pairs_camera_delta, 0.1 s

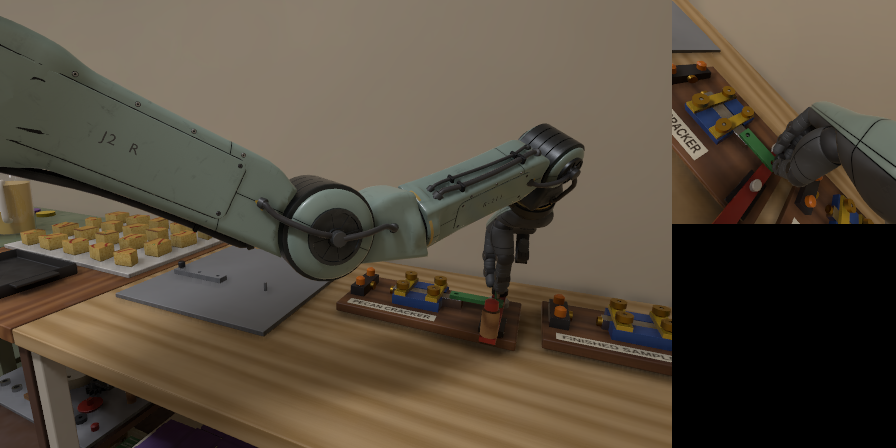R 293 102 724, -1 97 23, 21 -22 95, 6, tips 20 42 148, 31 68 150, 8 67 149, -13 51 68. Base. Camera 362, 0 -97 -24

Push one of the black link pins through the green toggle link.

position x=+1 y=+4 z=+2 rotation rx=-1.8 ry=-0.1 rz=+0.4 grip=-6 thumb thumb_x=+1 thumb_y=+9 thumb_z=-3 index index_x=-1 index_y=-6 index_z=-2 middle middle_x=+0 middle_y=-5 middle_z=-2 ring ring_x=+0 ring_y=-1 ring_z=+0 | base forward=+0 left=+0 turn_left=+0.0
